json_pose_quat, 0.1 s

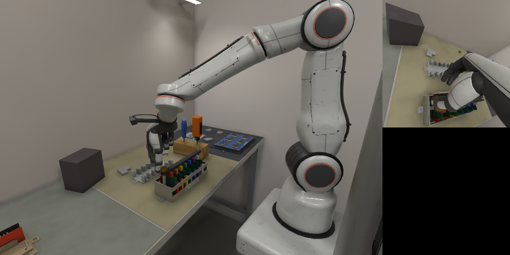R 540 172 134, -1 0 -100, 91 -41 -1, 55, tips 35 21 178, 34 97 178, 9 98 178, -14 57 94, -30 55 85. Base. Camera -31 611 494, 64 -71 -30, -74 -67 -1
{"arm": {"position": [0.540, 0.172, 0.134], "rotation": [0.004, -0.839, -0.544, 0.006], "gripper": 0.055, "thumb": [0.035, 0.021, 0.178], "index": [0.034, 0.097, 0.178], "middle": [0.009, 0.098, 0.178], "ring": [-0.014, 0.057, 0.094], "little": [-0.030, 0.055, 0.085]}, "base": [0.000, 0.000, 0.000]}

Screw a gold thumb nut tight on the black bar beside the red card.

{"arm": {"position": [0.530, 0.151, 0.134], "rotation": [-0.002, -0.832, -0.555, 0.001], "gripper": 0.049, "thumb": [0.031, 0.028, 0.177], "little": [-0.031, 0.056, 0.084]}}
